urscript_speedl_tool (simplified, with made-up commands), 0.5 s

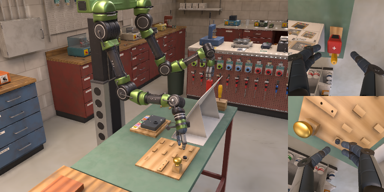R 187 790 1228, 8 100 -3, -14 4 99, 28, tips 0 -23 145, 12 22 146, -12 22 146. L 497 647 1952, 3 100 -1, 50 -1 86, 76, tips 0 47 145, 12 -46 146, -12 -46 146. Base. Camera 1760, -1 38 93, 100 3 0

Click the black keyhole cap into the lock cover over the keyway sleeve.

right: speedl(in_tool([-0.017, 0.003, 0.069, -0.05, 0.08, -0.13]), a=5)
right: rq_move(199)
right: set_thumb([0.000, 0.000, 0.000])
right: set_index([0.000, 0.000, 0.000])
right: set_middle([0.000, 0.000, 0.000])
left: speedl(in_tool([0.000, 0.000, 0.000, 0.00, 0.00, 0.00]), a=5)
left: rq_move(101)
left: set_thumb([0.000, 0.000, 0.000])
left: set_index([0.000, 0.000, 0.000])
left: set_middle([0.000, 0.000, 0.000])
set_base([0.000, 0.000, 0.000])
